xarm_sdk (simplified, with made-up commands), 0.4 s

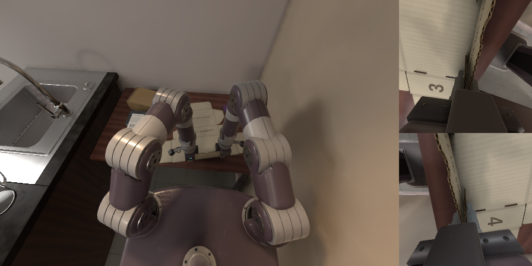R 404 -104 804, 0 0 -100, 98 17 0, 11. L 370 75 805, 0 0 -100, -98 -19 0, 11. Base. Head 3 57. Camera 13 4 1622, 54 3 -84, 5 -100 0
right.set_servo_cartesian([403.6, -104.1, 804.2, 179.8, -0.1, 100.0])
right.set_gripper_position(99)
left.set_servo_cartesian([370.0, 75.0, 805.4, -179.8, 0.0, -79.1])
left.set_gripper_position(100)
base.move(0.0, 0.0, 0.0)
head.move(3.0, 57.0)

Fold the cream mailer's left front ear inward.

right.set_servo_cartesian([406.3, -103.1, 804.3, 179.8, -0.1, 100.4])
right.set_gripper_position(325)
left.set_servo_cartesian([373.8, 74.9, 805.6, -179.8, 0.0, -79.5])
left.set_gripper_position(326)
base.move(-0.1, 0.1, 0.0)
